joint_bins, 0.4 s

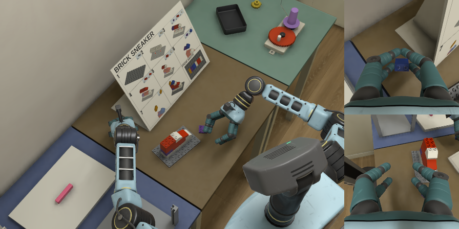R joints 18 53 -22 96 108 -77 14, 448 -192 109, 0 82 -57, 100 1 0, 44, tips 19 -30 131, 19 30 131, -19 30 131, -19 -30 131. L joints 61 6 -64 48 -137 41 -74, 718 15 71, 64 -30 -71, -43 -90 0, 0, tips 19 5 131, 19 -8 131, -19 -21 131, -19 23 131. Torso joints 722. Base. Camera -96 421 1446, 44 -35 -83, -64 -77 -2

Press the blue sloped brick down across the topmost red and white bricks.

128 128 128 128 128 128 128 99 128 128 128 128 128 128 128 128 128 128 128 128 131 138 130 147 145 138 109 0 128 128 128 128 128 128 128 128 128 128 128 128 128 128 128 128
